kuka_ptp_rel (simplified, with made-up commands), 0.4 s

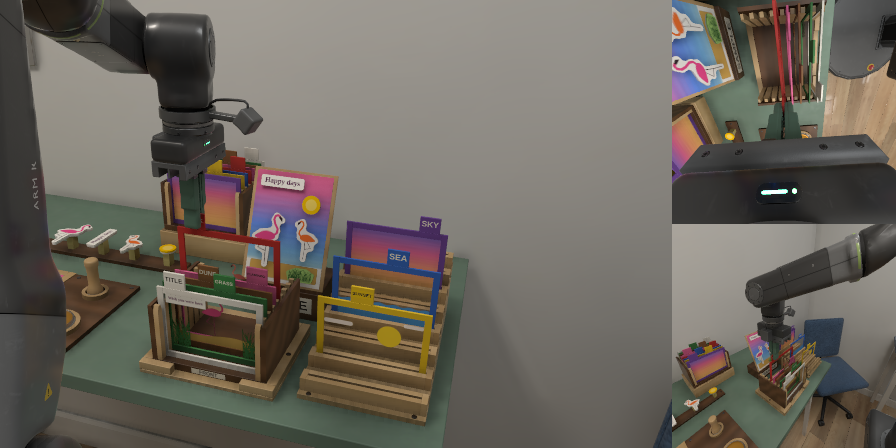R joints -15 24 84 0 71 108, 518 58 205, 0 0 -100, -100 5 0, 2. Torso joints 398. Camera -144 -274 518, 90 18 -40, 22 -97 4

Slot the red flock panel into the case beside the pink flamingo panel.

PTP_REL {A1 0.01, A2 3.54, A3 4.12, A4 -0.01, A5 -7.67, A6 0.02}
GRIP(0.0)
